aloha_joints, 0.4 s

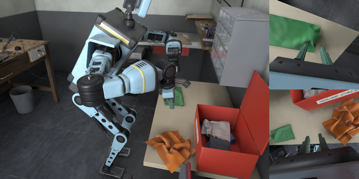R joints 110 83 -74 128 -87 75 43, 429 -333 152, 21 25 -94, 6 -97 -24, 30. L joints 110 37 -91 123 71 -87 92, 425 118 50, 12 -2 -99, -9 100 -3, 44. Torso joints 339. Base. Camera 430 -1146 672, -19 85 -49, 97 22 0
[1.913, 0.641, -1.584, 2.151, 1.238, -1.519, 1.610, 0.40, 1.923, 1.447, -1.294, 2.230, -1.517, 1.313, 0.748, 0.27, 0.339, 0.000, 0.000, 0.000]

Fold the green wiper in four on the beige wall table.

[1.862, 0.619, -1.624, 2.130, 1.164, -1.487, 1.643, 0.40, 1.923, 1.447, -1.294, 2.230, -1.517, 1.313, 0.748, 0.27, 0.338, 0.000, 0.000, 0.000]
